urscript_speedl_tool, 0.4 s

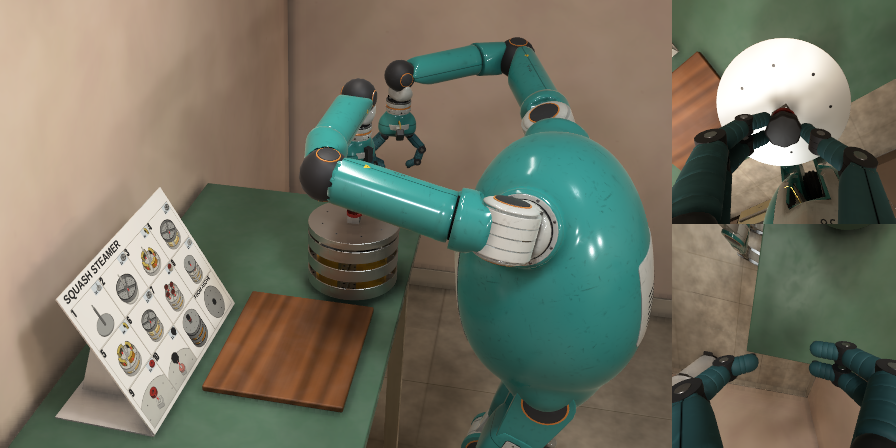R 160 944 1960, 0 100 0, -100 0 -8, 50, tips 0 -34 131, 12 33 132, -12 33 132. L 55 891 1691, -1 100 0, 73 0 68, 30, tips 0 25 145, 12 -22 146, -12 -23 146. Base. Camera 1097, 1 49 87, 100 -2 0

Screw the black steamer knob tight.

speedl(in_tool([0.000, 0.000, 0.000, 0.00, 0.00, 0.00]), a=5) # right
rq_move(153) # right
set_thumb([0.000, 0.000, 0.000]) # right
set_index([0.000, 0.000, 0.000]) # right
set_middle([0.000, 0.000, 0.000]) # right
speedl(in_tool([0.000, 0.001, 0.000, 0.01, 0.02, 1.99]), a=5) # left
rq_move(224) # left
set_thumb([0.000, 0.000, 0.000]) # left
set_index([0.000, 0.000, 0.000]) # left
set_middle([0.000, 0.000, 0.000]) # left
set_base([0.000, 0.000, 0.000])
